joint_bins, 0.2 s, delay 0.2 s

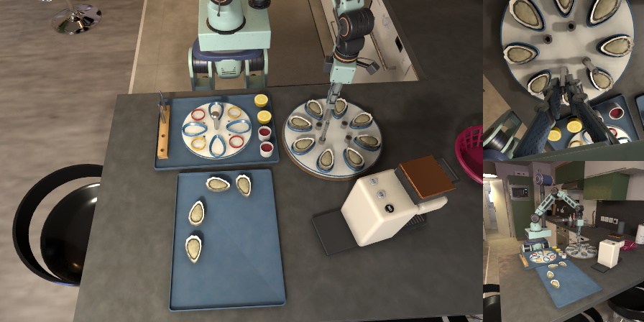R joints -68 38 -43 93 29 61 -62, 440 323 161, -1 0 -100, 98 -20 0, 11. Torso joints 445. Base. Camera 1168 11 973, -54 2 -84, 5 100 -1

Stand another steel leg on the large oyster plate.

127 136 132 120 131 128 134 0 128 128 128 128
